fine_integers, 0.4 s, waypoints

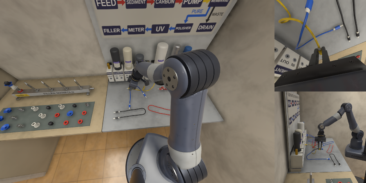R 385 399 121, -9 32 -94, -97 -25 1, 13. Base. Head 23 54. Camera 8 183 678, 54 23 -81, 39 -92 0
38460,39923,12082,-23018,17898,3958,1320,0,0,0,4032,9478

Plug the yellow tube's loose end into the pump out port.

46096,37502,13074,-16697,23045,2961,39,4,6,1,4005,9459
